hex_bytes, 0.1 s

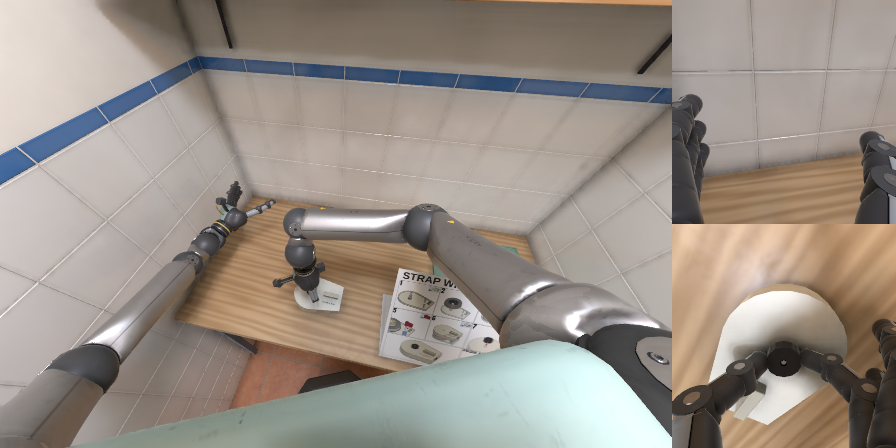R -83 711 302, 2 100 1, -42 0 91, 24, tips 0 -22 144, 23 78 145, 0 20 146, -23 79 144. L -296 561 589, 42 -3 91, 91 6 -42, 126, tips 0 76 145, 23 -74 147, 0 -74 147, -23 -74 147. Camera 765, 0 77 63, 100 0 0

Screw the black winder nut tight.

8008008007FB800774CE5800800800800800800800800800800800800800800800800800800000800800800800800800800800800800800800
